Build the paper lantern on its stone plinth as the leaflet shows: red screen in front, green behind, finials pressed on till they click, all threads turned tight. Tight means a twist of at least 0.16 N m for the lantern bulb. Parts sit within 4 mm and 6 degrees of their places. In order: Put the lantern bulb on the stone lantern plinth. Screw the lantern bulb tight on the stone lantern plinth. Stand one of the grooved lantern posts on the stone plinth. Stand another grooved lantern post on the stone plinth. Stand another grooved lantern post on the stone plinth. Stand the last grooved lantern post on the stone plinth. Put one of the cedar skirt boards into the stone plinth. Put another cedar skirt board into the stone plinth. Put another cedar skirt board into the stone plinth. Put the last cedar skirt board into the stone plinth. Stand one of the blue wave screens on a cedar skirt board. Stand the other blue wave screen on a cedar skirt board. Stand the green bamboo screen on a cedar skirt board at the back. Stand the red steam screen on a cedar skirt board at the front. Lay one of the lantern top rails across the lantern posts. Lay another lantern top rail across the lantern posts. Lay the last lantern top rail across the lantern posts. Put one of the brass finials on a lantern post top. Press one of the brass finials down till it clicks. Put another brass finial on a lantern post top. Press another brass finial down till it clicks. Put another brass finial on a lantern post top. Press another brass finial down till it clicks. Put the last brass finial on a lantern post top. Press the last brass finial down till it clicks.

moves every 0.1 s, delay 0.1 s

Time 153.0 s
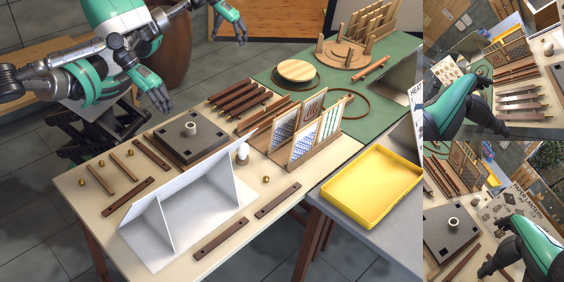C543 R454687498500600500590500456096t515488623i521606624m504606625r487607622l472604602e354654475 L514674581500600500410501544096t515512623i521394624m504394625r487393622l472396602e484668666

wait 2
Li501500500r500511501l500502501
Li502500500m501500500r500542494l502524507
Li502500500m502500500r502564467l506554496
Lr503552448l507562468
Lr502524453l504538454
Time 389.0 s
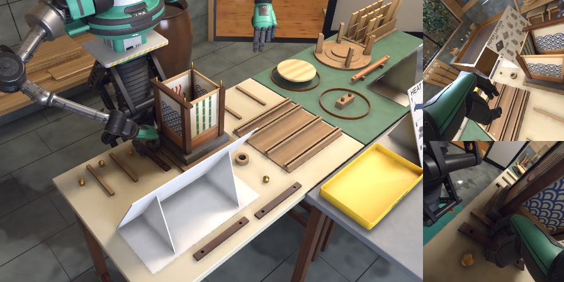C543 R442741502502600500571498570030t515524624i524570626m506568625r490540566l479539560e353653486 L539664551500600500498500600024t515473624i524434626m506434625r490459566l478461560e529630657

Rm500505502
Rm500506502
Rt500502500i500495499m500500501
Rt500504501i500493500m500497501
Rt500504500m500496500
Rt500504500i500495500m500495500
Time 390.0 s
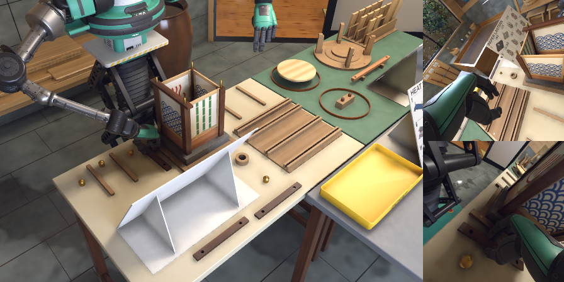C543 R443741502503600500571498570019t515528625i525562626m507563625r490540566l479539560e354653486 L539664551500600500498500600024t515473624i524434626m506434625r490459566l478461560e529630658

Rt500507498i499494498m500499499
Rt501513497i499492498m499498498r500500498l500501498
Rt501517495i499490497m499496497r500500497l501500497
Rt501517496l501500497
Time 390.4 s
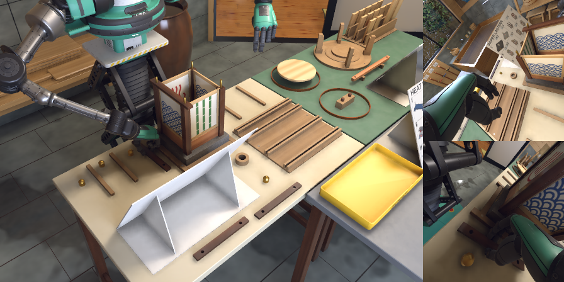C543 R442742502502600500571499570018t515527624i524560626m507561625r490540566l479539559e354653486 L539664551500600500498500600024t515473624i524434626m506434625r490459566l478461560e529630657

Rm500495498r500500497l501500497
Rt502515496r500500497
hold
Rr500500497l500500498
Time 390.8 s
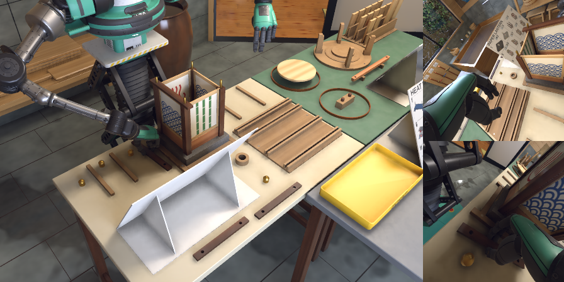C543 R442742502502600500572499570017t515529624i524560626m506561625r490540562l479539556e354653486 L539664551500600500498500600024t515473624i524434626m506434625r490459566l478461560e529630657

hold
R499500500
R500491500r500501498l500501498
R500478500
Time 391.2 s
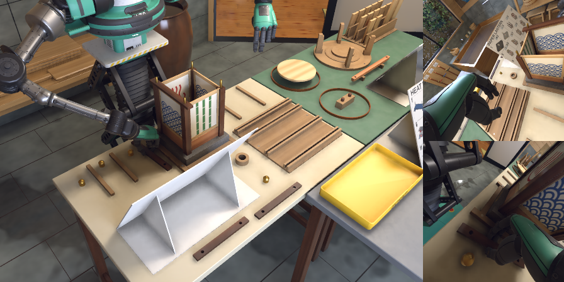C543 R442742502501600500571499570017t515529624i524560626m507561625r490540559l479540554e354653486 L539664551500600500498500600024t515473624i524434626m506434625r490459566l478461560e529630657

R499461497
R497448494500501500500r500501498l500501499
R499439492
R501434492501501500500
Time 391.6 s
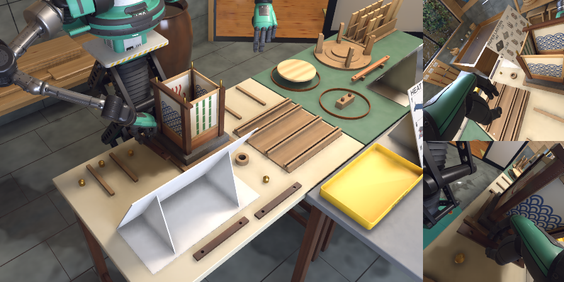C543 R442724500502600499572499569017t515529624i525560626m507561625r490541557l478541552e349647487 L539664551500600500498500600024t515473624i524434626m506434625r490459566l478461560e529630657

R504433492501501500500r499502499l500501499
R508433494501502500500e497481498
R514434497501502500500e506483494
R520435500501502500500e514489491
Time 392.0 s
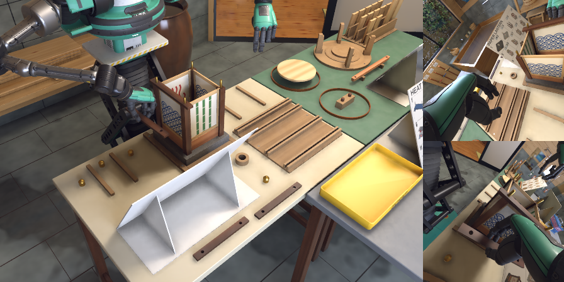C543 R444696497502600500574498568017t515529624i525560626m507561625r490543556l478542551e345638487 L539664551500600500498500600024t515473624i524434626m506434625r490459566l478461560e529630657

R527439507501502500500
R534445514500502500500
R541455523500502500500
R547465530
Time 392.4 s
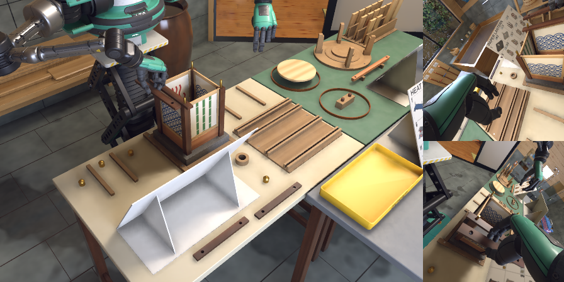C543 R457671501502600500575498566017t515529624i525560626m507561625r490543556l478542551e354635482 L539664551501600500498500600024t515473624i524434626m506434625r490459566l478461560e529630657

R550477538e558495487
R550488543e559494492
R548499546e557496497
R545507546t503515496m499494498e553500501
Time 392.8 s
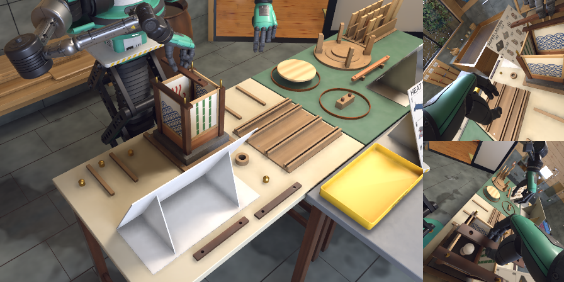C543 R477663517502600501576498565017t515529624i525560626m507561625r490543556l478542551e378633476 L539664551501600500498500600024t515473624i524434626m506434625r490459566l478461560e529630657

R537513541e544502504
R527516532
R515516519
R506515508
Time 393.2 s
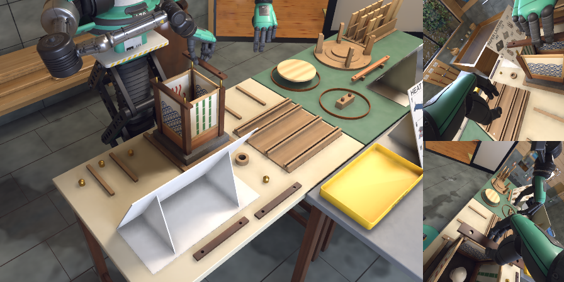C543 R491668533502600500576499565017t515529625i525560626m506561625r490543556l478542551e398633478 L539664551500600500498500600024t515473624i524434626m506434625r490459566l478461560e530630657

R501509502
hold
R500501500
hold
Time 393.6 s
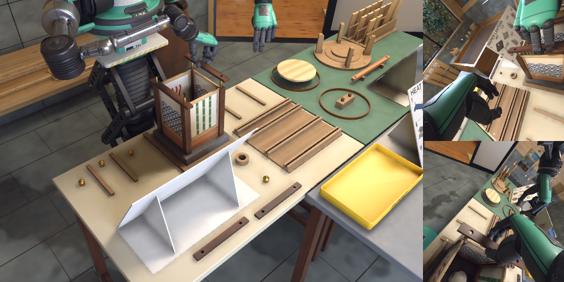C543 R492671534502600501576498565017t515529625i525560626m506561625r490543556l478542551e400635479 L539664551500600500498500600024t515473624i524434626m506434625r490459566l478461560e529630657

R500500500
hold
R499500500
R500502499498501500500
R500505499497501500500
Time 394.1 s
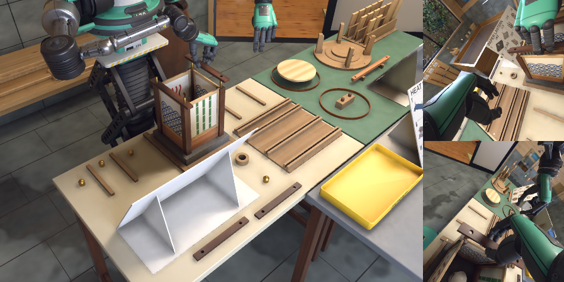C543 R492672534502600500576498565017t515529625i525560626m506561625r490543556l478542551e400635479 L539664551500600500498500600024t515473624i524434626m506434625r490459566l478461560e529630657

R500505500
R500505500
R500505500
R499505500
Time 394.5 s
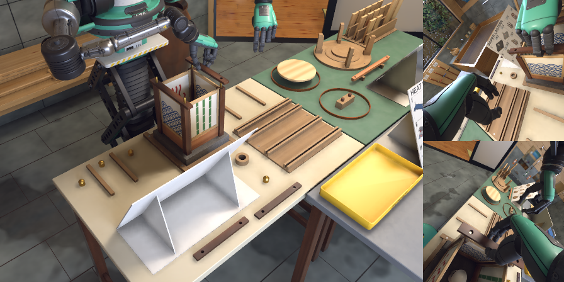C543 R492674534502600498576499564017t515529625i525560626m506561625r490543556l478542551e400636479 L539664551500600500498500600024t515473624i524434626m506434625r490459566l478461560e529630657

R499505500
R500505500
R500505500
R500505500
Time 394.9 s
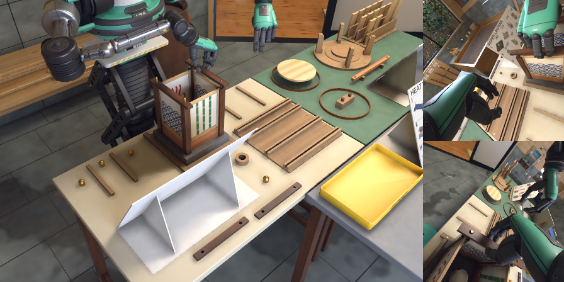C543 R492676534502600498576499564017t515529625i525560626m506561625r490543556l478542551e400636479 L539664551500600500498500600024t515473624i524434626m506434625r490459566l478461560e530630657

R500505500
R500505500
R500505500
R500505500
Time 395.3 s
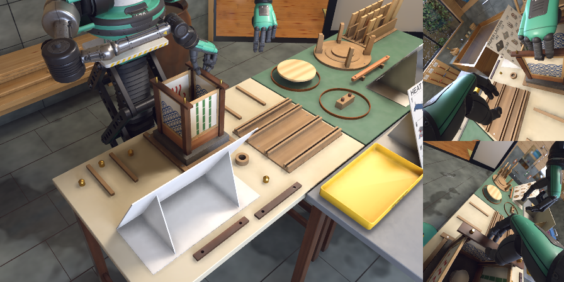C543 R492678534502600498576499564017t515529625i525560626m506561625r490543556l478542551e400638479 L539664551500600500498500600024t515473624i524434626m506434625r490459566l478461560e530630657

R499505500
R499504500
hold
R500500500
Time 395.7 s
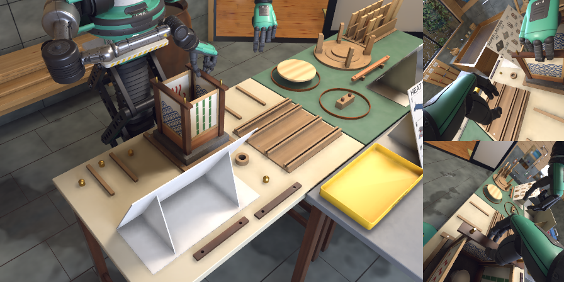C543 R492680534503600498576499564017t515529625i525560626m506561625r490543556l478542551e400638479 L539664551500600500498500600024t515473624i524434626m506434625r490459566l478461560e530630657

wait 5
Rt501512497i499493498m500496498
Rt500504499i499498499m500498499
Rt500499500i500501500m500501500
Rt500499500i500501500m500501500
Rt500498500i500502500m500502500
Rt500498500i500502500m500503500
Rt500495500i500507500m500506500r500499501l500499501
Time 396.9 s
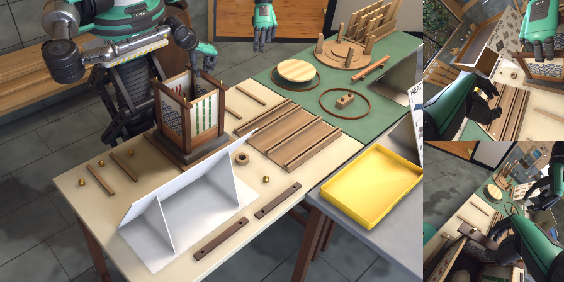C543 R492680534502600498576499564022t515526625i525562626m506563625r490543556l478542551e400638479 L539664551500600500498500600024t515473624i524434626m506434625r490459566l478461560e530630657

Rt500493500i500511500m500508500r500499502l500500503
Rt500496500i499508499m500507500r500498506l500499504
Rr500499504l501498506
Rr501497504
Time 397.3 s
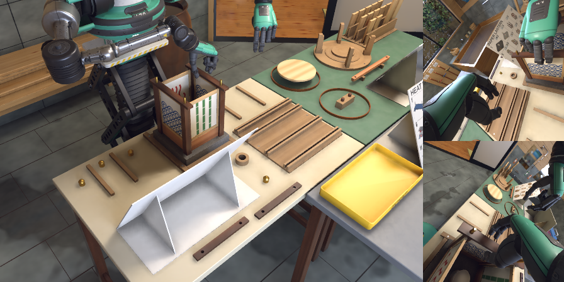C543 R492680534502600498576499564036t515521625i524572625m506571625r490541560l478541554e400638479 L539664551500600500498500600024t515473624i524434626m506434625r490459566l478461560e530630657

Rr500498503l501499502
Rt500501500r500499503l500500502
hold
R500498500
R500491500r500501501
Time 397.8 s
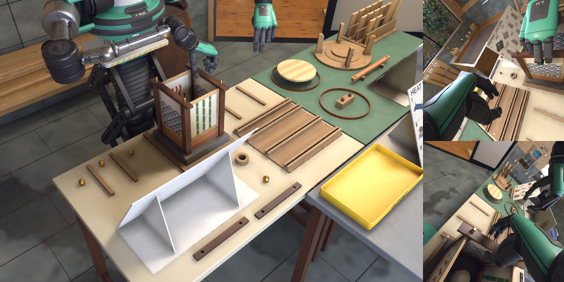C543 R492680534502600498576499564036t515521625i524572625m506572625r490539564l478540558e400638479 L539664551500600500498500600024t515473624i524434626m506434625r490459566l478461560e530630657

R500484500r500501501l501499501
R500480495r500501501
R501479488r500500501
R502474476r500500501
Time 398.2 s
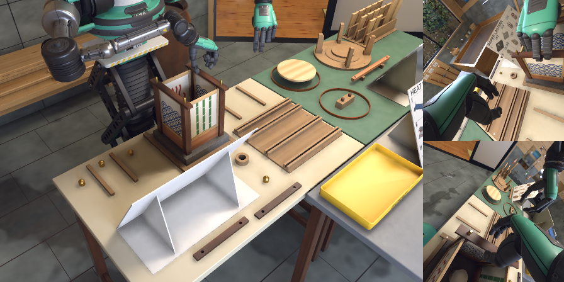C543 R492675533502600498576499564036t515521625i524572625m506572625r490540565l479539560e400636479 L539664551500600500498500600024t515473624i524434626m506434625r490459566l478461560e530630657

R501469466
R498470459
R496475458
R496483465
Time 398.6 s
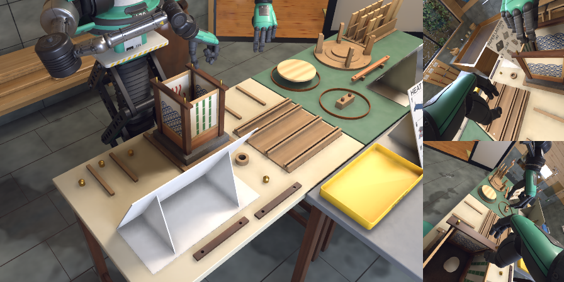C543 R492662518503600498577499564036t515521625i524572625m506572625r490540566l479539560e396632477 L539664551500600500498500600024t515473624i524434626m506434625r490459566l478461560e529630657

R498489476
R500495488
R501498496
hold
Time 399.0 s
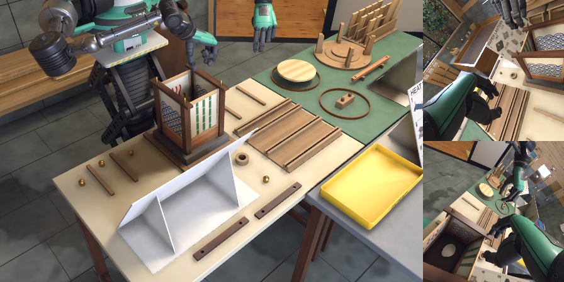C543 R492658509502600498576499564036t515521625i524572625m506572625r490540566l479539560e395631477 L539664551500600500498500600024t515473624i524434626m506434625r490459566l478461560e529630657

hold
hold
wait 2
B498497502
B496494505
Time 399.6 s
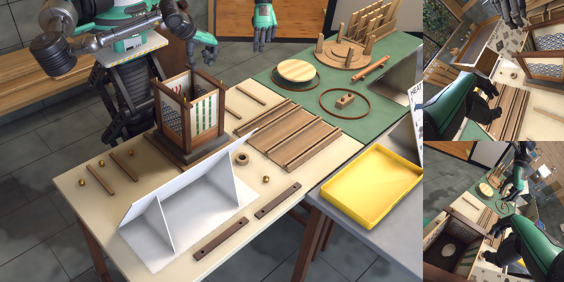C543 R492658509502600498577500564036t515521625i524572625m506572625r490540566l479539560e395631477 L539664551500600500498500600024t515473624i524434626m506434625r490459566l478461560e529630657

B493491509
B491489511
B489485513
B487482516
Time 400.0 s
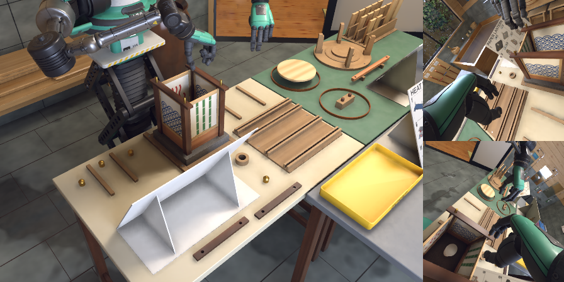C543 R490658510502600498575500566036t515521625i524572625m506572625r490540566l479539560e393631476 L536664553500600500496500600024t515473624i524434626m506434625r490459566l478461560e524630660

B485479519
B483477521
B481474523
B479472526
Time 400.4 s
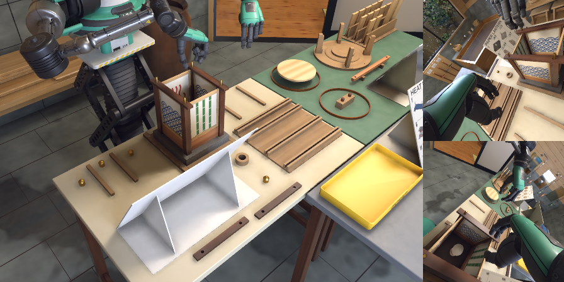C543 R483658513502600498571500570036t515521625i524572625m506572625r490540566l479539560e389631474 L527664558500600500490500600024t515473624i524434626m506434625r490459566l478461560e510630664

B477469528
B476467530
B475465532
B473463535
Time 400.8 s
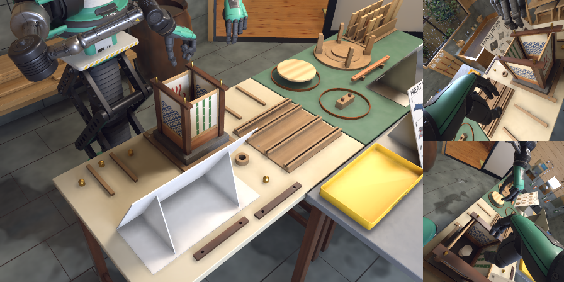C543 R474658517503600498566500576036t515521625i524572625m506572625r490540566l479539560e382631470 L513664566500600500482500598024t515473624i524434626m506434625r490459566l478461560e487630669

B471460536
B470458537
B470457538
B469456540
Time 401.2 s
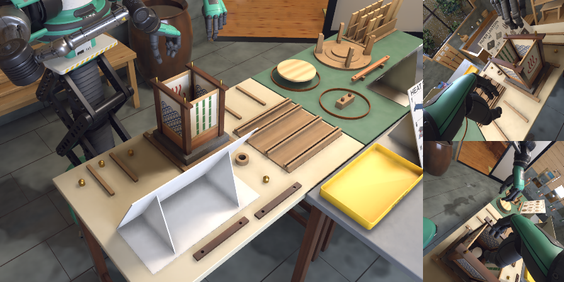C543 R461658520503600499557500582036t515521625i524572625m506572625r490540566l479539560e375631465 L495664573500600500472500596024t515473624i524434626m506434625r490459566l478461560e459630674

B468455541
B467454542
B466453543
B466452544
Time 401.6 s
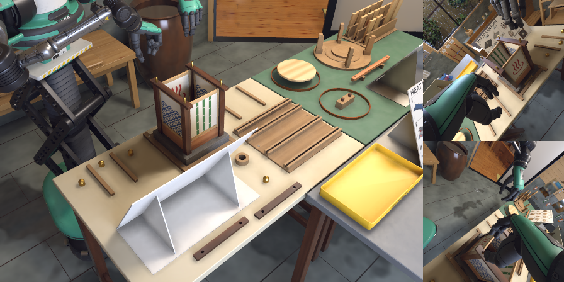C543 R446658523503600499547500588036t515521625i524572625m506572625r490540566l479539560e367631457 L474664579500600500461500592024t515473624i524434626m506434625r490459566l478461560e425630675

B466451544
B466451544
B465451544
B466452543
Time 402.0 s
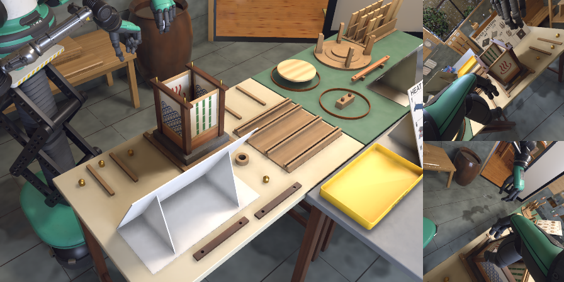C543 R429658524503600499535500594036t515521625i524572625m506572625r490540566l479539560e360631448 L450664583501600500449500586024t515473624i524434626m506434625r490459566l478461560e389630672

B466452543
B466452543
B466453543
B468454541
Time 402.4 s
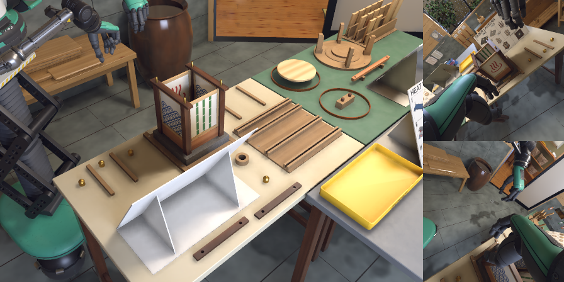C543 R411658522503600500521500598036t515521625i524572625m506572625r490540566l479539560e353631436 L423664584501600500437500578024t515473624i524434626m506434625r490459566l478461560e346630661

B469455540
B469457539
B470459538
B471460536
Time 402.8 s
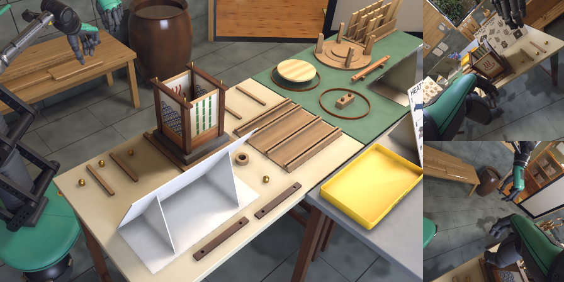C543 R398658518503600500511499599036t515521625i524572625m506572625r490540566l479539560e350631429 L403664581501600500430500571024t515473624i524434626m506434625r490459566l478461560e323630652

B472461535
B474463533
B476466531
B477469529
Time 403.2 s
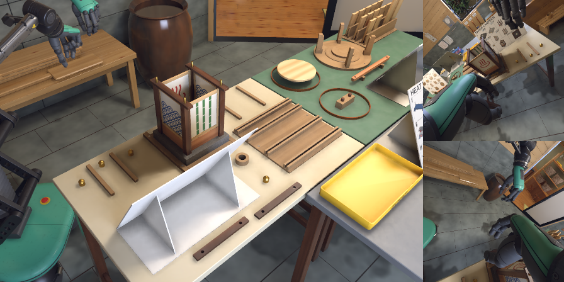C543 R385658514503600500501500600036t515521625i524572625m506572625r490540566l479539560e347631420 L384664577501600500423500563024t515473624i524434626m506434625r490459566l478461560e297630640

B478471527
B480473524
B482476522
B484479520
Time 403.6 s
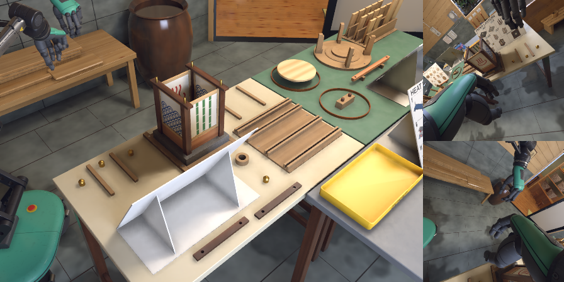C543 R376658510503600501493500600036t515521625i524572625m506572625r490540566l479539560e345631413 L370664573501600500418500557024t515473624i524434626m506434625r490459566l478461560e278630628

B486481517
B489484514
B491487512
B493490509
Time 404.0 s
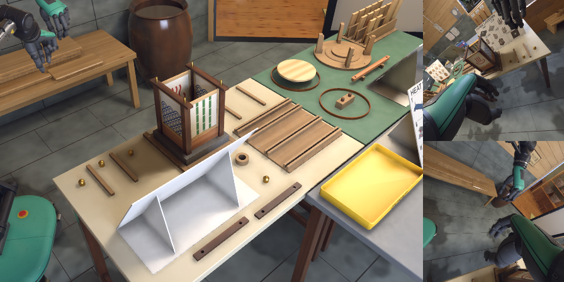C543 R370658507503600501488499599036t515521625i524572625m506572625r490540566l479539560e344631409 L361664569501600500415500553024t515473624i524434626m506434625r490459566l478461560e266630620

B494493506
B497496503
B499498502
B500496503
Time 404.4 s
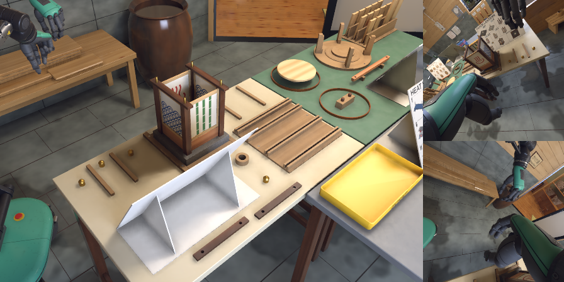C543 R368658505503600501486499599036t515521625i524572625m506572625r490540566l479539560e344631407 L357664568501600500414500551024t515473624i524434626m506434625r490459566l478461560e262630616

B500492506
B500487510
B500482514
B500476518
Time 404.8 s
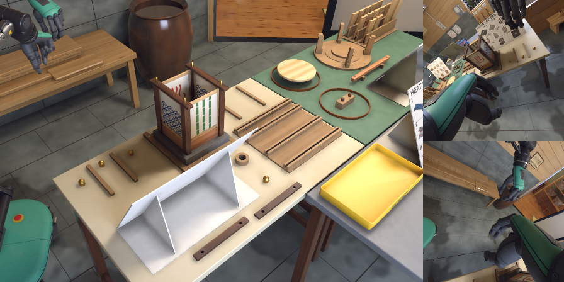C543 R369658505503600501484500599036t515521625i524572625m506572625r490540566l479539560e346631405 L357665567500600500413500549024t515473624i524434626m506434625r490459566l478461560e260630613

B500471521
B500467524
B501464527
B501460530
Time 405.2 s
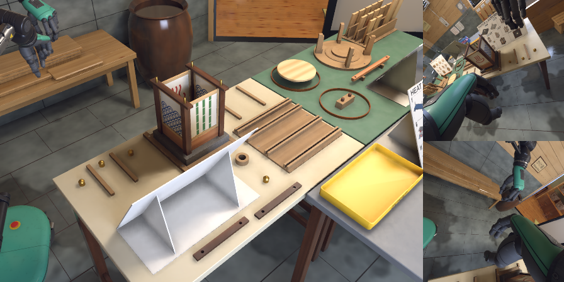C543 R369658500503600501478500598036t515521625i524572625m506572625r490540566l479539560e353631399 L354664561501600500410500544024t515473624i524434626m506434625r490459566l478461560e255630601

B501456533
B501452536
B502448539
B502445541
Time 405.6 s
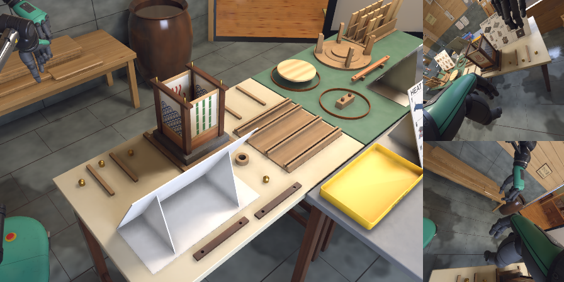C543 R371658492503600501469500595036t515521625i524572625m506572625r490540566l479539560e365631390 L350664552501600500406500535024t515473624i524434626m506434625r490459566l478461560e248630583

B502443543
B502441545
B502438546
B502436547
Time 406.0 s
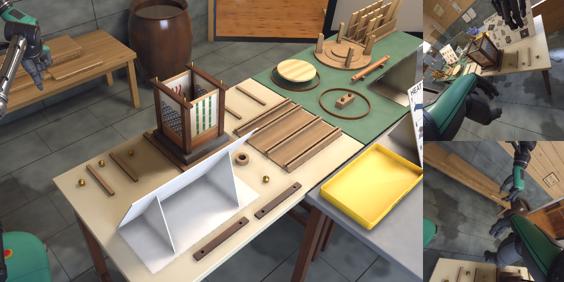C543 R375658483503600502457500590036t515521625i524572625m506572625r490540566l479539560e381631381 L347664539500600500403500523024t515473624i524434626m506434625r490459566l478461560e241630557

B502435548
B502434550
B502433550
B502433550
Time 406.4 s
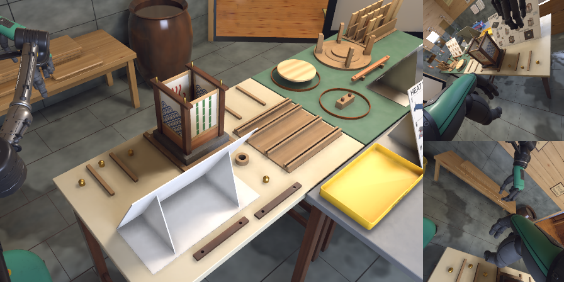C543 R381658472502600502445500583036t515521625i524572625m506572625r490540566l479539560e401631372 L345664524500600500400500509024t515473624i524434626m506434625r490459566l478461560e238630527

B503433550
B503433550
B503434550
B502435549
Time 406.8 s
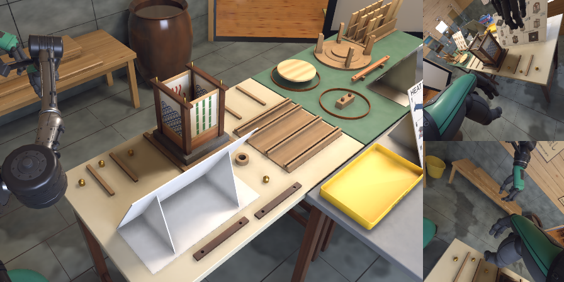C543 R389658462502600502433500574036t515521625i524572625m506572625r490540566l479539560e424631367 L345664508500600500400500494024t515473624i524434626m506434625r490459566l478461560e239630495

B502437547
B502439546
B502441545
B501443543
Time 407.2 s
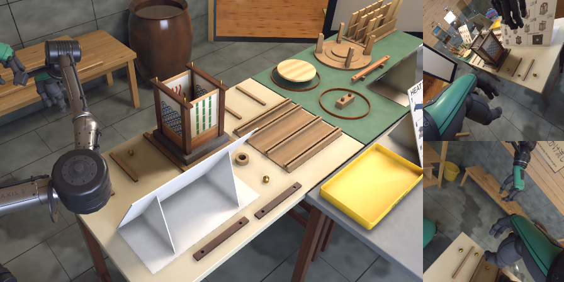C543 R397658454502600503423499564036t515521625i524572625m506572625r490540566l479539560e445631365 L347664493500600501402500481024t515473624i524434626m506434625r490459566l478461560e244630466

B501446540
B501449538
B501452536
B501456533
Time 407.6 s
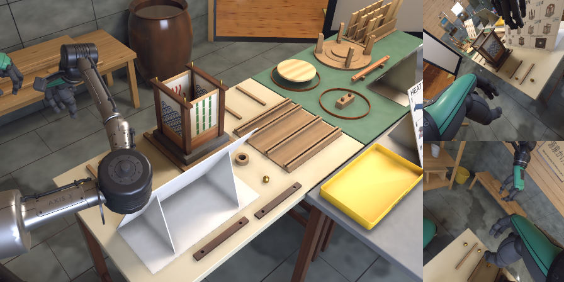C543 R405658448501600503416499554036t515521625i524572625m506572625r490540566l479539560e463631365 L351664481500600501405500469024t515473624i524434626m506434625r490459566l478461560e252630441

B501460530
B501464527
B500468523
B500473520
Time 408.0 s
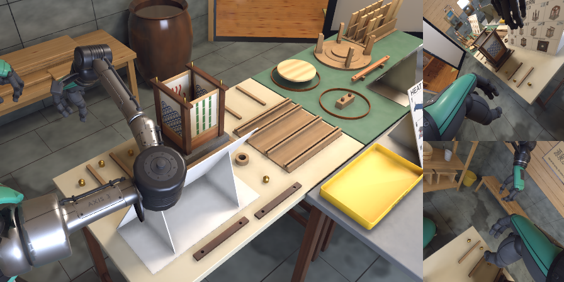C543 R412658445501600503411499547036t515521625i524572625m506572625r490540566l479539560e477631367 L355664472500600501408500460024t515473624i524434626m506434625r490459566l478461560e259630424

B500477517
B500482514
B500487510
B500492506
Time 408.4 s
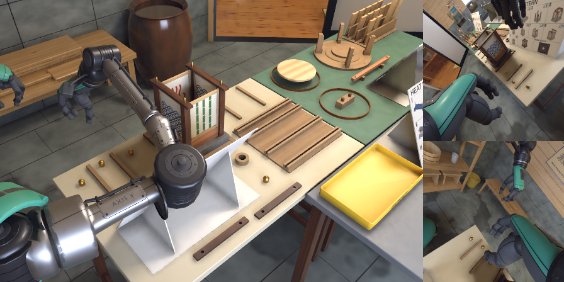C543 R416658443501600503409499542036t515521625i524572625m506572625r490540566l479539560e485631369 L358664467500600501410500456024t515473624i524434626m506434625r490459566l478461560e265630414

hold
hold
hold
R509500497t500499500i500501500m500501500
